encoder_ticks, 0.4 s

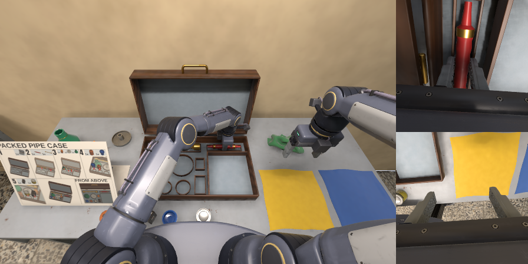R joints 1 1 -11 111 -21 64 -3, 352 -335 302, 0 0 -100, 0 -100 0, 87. L joints -26 90 10 40 -31 63 -45, 563 -137 30, 0 0 -100, -100 0 0, 23. Torso joints 592. Base. Head 0 52. Camera 49 -2 800, 62 0 -79, 0 -100 0
2062,2063,1922,3316,1805,2779,2009,87,1747,3074,2160,2504,1690,2769,1536,23,592,0,0,2048,2048,2635

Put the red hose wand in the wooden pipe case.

2062,2063,1922,3316,1805,2779,2009,87,1750,3071,2162,2509,1691,2764,1534,38,592,0,0,2048,2048,2636
